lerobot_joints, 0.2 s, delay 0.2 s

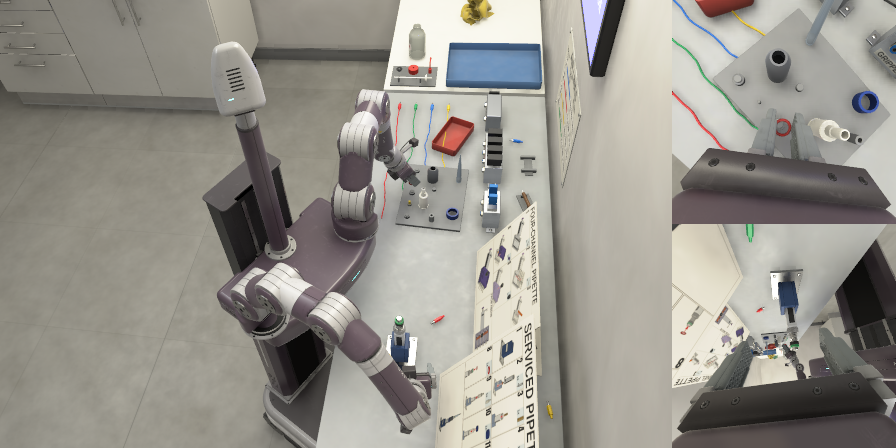R joints 0 43 25 74 -143 -77 29, 417 -55 226, -48 58 -66, -77 -64 -1, 94. L joints 114 35 49 84 106 22 27, -37 603 81, 21 43 -88, 90 -43 0, 24. Torso joints 775. Base. Camera 866 -647 1707, -47 44 -76, 76 64 -10
{"right_j1.pos": -0.4, "right_j2.pos": 42.6, "right_j3.pos": 24.7, "right_j4.pos": 74.3, "right_j5.pos": -143.2, "right_j6.pos": -77.1, "right_j7.pos": 28.8, "right_grip.pos": 100, "left_j1.pos": 114.4, "left_j2.pos": 34.7, "left_j3.pos": 48.6, "left_j4.pos": 83.7, "left_j5.pos": 105.8, "left_j6.pos": 22.4, "left_j7.pos": 26.9, "left_grip.pos": 25, "t1.pos": 774.9, "forward.pos": 0.0, "left.pos": 0.0, "turn_left.pos": 0.0}

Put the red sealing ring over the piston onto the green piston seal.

{"right_j1.pos": -0.4, "right_j2.pos": 42.6, "right_j3.pos": 24.6, "right_j4.pos": 74.3, "right_j5.pos": -143.2, "right_j6.pos": -77.1, "right_j7.pos": 28.9, "right_grip.pos": 100, "left_j1.pos": 113.3, "left_j2.pos": 25.0, "left_j3.pos": 42.9, "left_j4.pos": 98.9, "left_j5.pos": 89.4, "left_j6.pos": 26.0, "left_j7.pos": 29.1, "left_grip.pos": 21, "t1.pos": 774.9, "forward.pos": -0.1, "left.pos": -0.1, "turn_left.pos": 0.0}
